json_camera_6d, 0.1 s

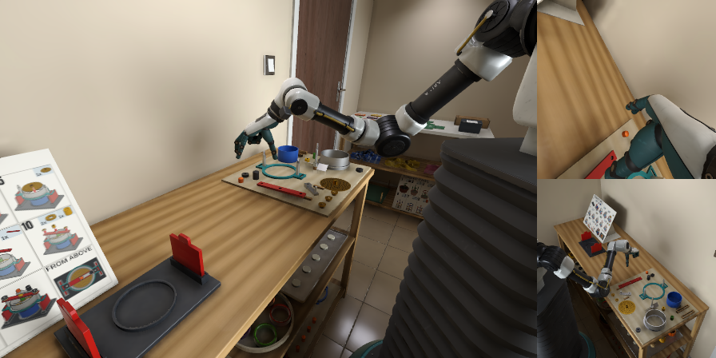R -38 -76 823, -2 85 53, -100 -6 7, 96, tips 15 -12 123, 24 105 124, 6 106 125, -10 40 66, -22 39 59. Base. Camera 425, 2 -91 -41
{"arm": {"position": [-0.038, -0.076, 0.823], "rotation": [-0.090, 0.525, -0.847, -0.996, -0.064, 0.066], "gripper": 0.096, "thumb": [0.015, -0.012, 0.123], "index": [0.024, 0.105, 0.124], "middle": [0.006, 0.106, 0.125], "ring": [-0.010, 0.040, 0.066], "little": [-0.022, 0.039, 0.059]}, "base": [0.000, 0.000, 0.000]}

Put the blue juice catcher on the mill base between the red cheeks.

{"arm": {"position": [-0.020, -0.096, 0.871], "rotation": [-0.235, 0.501, -0.833, -0.972, -0.125, 0.199], "gripper": 0.096, "thumb": [0.015, -0.012, 0.123], "index": [0.024, 0.106, 0.125], "middle": [0.006, 0.106, 0.125], "ring": [-0.010, 0.040, 0.065], "little": [-0.022, 0.039, 0.059]}, "base": [0.000, 0.000, 0.000]}
